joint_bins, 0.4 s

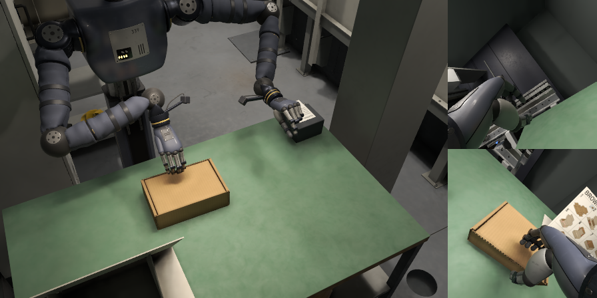R joints 59 21 -82 118 24 -100 86, 453 -6 112, 0 0 -100, 100 -2 0, 59, tips 15 9 124, 21 84 125, 5 84 125, -13 85 122, -27 86 109. L joints 36 76 -69 111 -57 -42 130, 582 361 181, 81 -4 -59, -59 3 -81, 14, tips 15 -26 125, 15 -67 125, 6 -43 74, -10 -40 66, -22 -39 60. Torso joints 804. Base. Camera 1371 -330 1150, -61 34 -71, 49 87 0

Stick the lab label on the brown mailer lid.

137 136 140 146 144 114 126 157 128 128 128 128 128 128 128 128 128 128 128 128 128 128 128 128 128 128 127 127 128 129 38 128 128 128 128 128 128 128 128 128 128 128 128 128 128 128 128 128 128 128
